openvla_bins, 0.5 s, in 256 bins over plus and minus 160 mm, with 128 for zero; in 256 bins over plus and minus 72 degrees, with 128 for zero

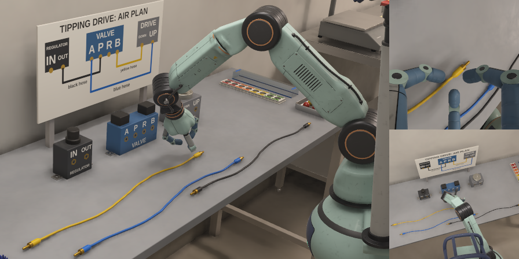R -21 42 2018, 25 61 75, 97 -10 -24, 29, tips 0 -23 133, 19 11 133, -19 11 133. Base. Camera 1769, 9 -91 -41

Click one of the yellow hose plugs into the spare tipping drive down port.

147 144 145 128 128 128 52 128 128 128 128 128 128 128 128 128 128 128 128
